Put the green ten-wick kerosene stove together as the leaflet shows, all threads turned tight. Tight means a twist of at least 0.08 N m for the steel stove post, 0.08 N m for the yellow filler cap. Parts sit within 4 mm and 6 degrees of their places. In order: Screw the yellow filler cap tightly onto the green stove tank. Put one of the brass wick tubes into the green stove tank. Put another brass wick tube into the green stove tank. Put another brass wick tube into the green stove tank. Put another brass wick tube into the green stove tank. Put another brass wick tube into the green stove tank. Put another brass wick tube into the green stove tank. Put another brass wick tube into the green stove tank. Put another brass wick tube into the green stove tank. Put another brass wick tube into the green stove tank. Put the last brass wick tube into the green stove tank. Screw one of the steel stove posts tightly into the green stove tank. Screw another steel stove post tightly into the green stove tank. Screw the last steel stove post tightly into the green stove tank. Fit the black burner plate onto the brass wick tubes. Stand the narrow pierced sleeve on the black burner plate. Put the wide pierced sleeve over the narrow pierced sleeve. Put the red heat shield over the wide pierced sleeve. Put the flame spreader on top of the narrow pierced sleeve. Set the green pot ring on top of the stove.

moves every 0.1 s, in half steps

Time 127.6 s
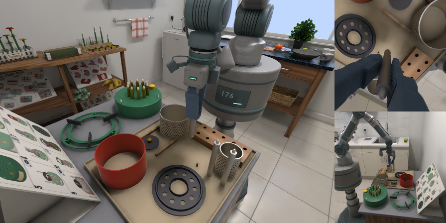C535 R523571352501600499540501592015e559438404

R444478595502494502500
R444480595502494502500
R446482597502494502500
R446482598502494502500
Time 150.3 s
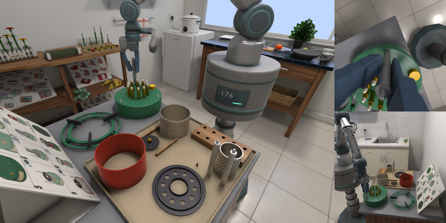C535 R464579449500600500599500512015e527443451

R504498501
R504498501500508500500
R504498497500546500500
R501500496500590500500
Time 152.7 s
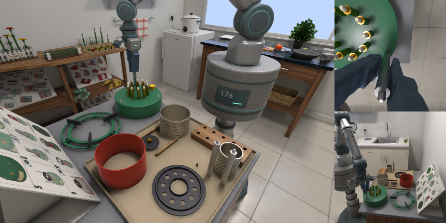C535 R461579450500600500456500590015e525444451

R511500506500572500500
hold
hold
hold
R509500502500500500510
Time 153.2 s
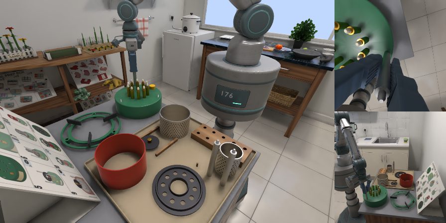C535 R461579450500600500476500597015e526444452

R509500502500500500509
hold
hold
hold
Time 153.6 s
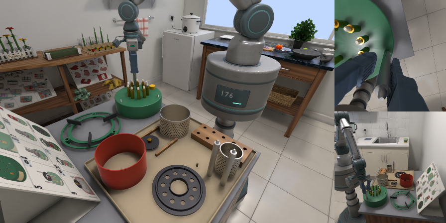C535 R462579450500600500476500597024e526444452

hold
R500492502
R501480504
R501466506500500500500
R503458504
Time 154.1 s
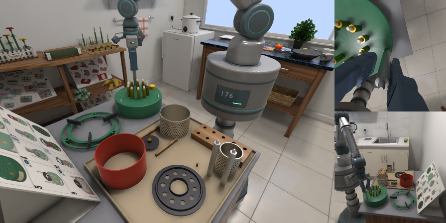C535 R462575451500600500476500597024e527442452

R500440502
R502414502
R512408487500490500500
R525428464500474500500
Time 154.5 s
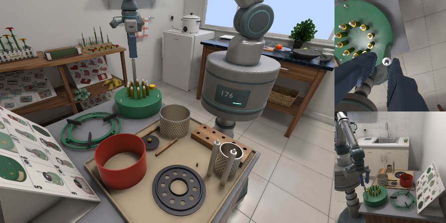C535 R463559449499600500472500596024e536436452

R539462439500458498500
R548490423500448498500
R554506416500442500500
R556508415500440500500
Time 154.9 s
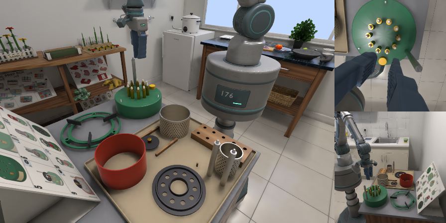C535 R473558433500600500438499579024e543432446

R556508415500440500500
R554510416498442498500
R554510416498442498500
R554510416498440498500
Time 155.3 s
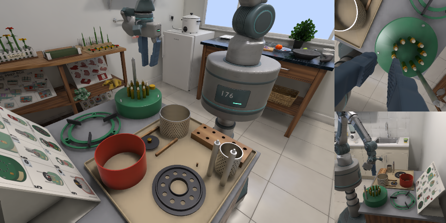C535 R483560415500600501411500546024e548430439

R556510415498440500500
R554508416498440500500
R554508416498442500500
R554510414498442498500
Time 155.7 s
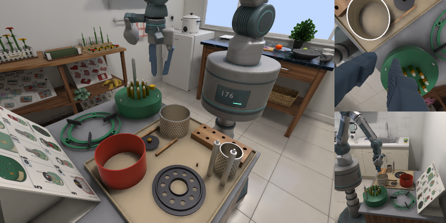C535 R493562400500600501400500510024e552430431

R554510414498440498500
R554510416498440498500
R554508416498442500500
R554510416498442500500
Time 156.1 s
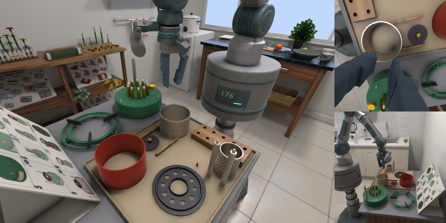C535 R505565380500600501407500463024e555431423

R554510414498440498500
R554510414498440498500
R554510414498442498500
R554510416498442500500
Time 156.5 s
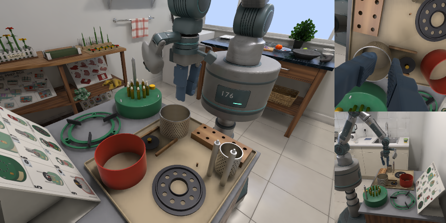C535 R516568362500600501431500427024e558434413

R554510416498440500500
R554510414498440498500
R554510414500442498500
R552510414500442498500
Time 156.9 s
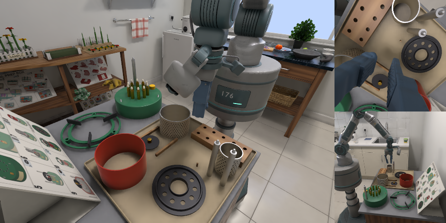C535 R527570344500600501468501405024e561438403

R552510416498440498500
R552510416498442498500
R545516432498452498500
R528526458498470500500
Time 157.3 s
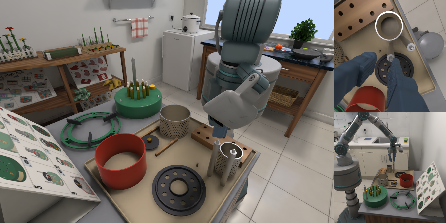C535 R537573329500600501505501400024e565443393

R513524481498486500500
R503512495
hold
hold
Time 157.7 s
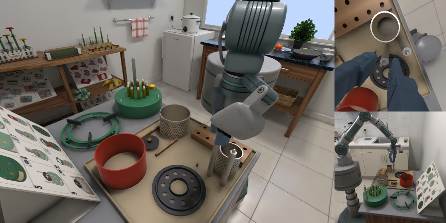C535 R538576327500600500509500400024e565446390

hold
hold
hold
R498498502
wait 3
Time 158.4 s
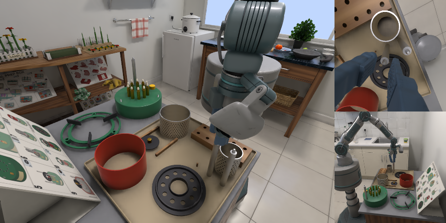C535 R538576327500600500508500400024e565446390

R500508502
R500522502
R500542502
R500554502
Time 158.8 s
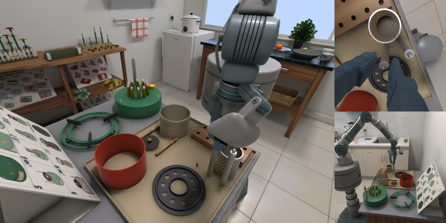C535 R538583327500600500508500400024e564448387

R500552502
R500540502
R501524506
R502512510498500498485
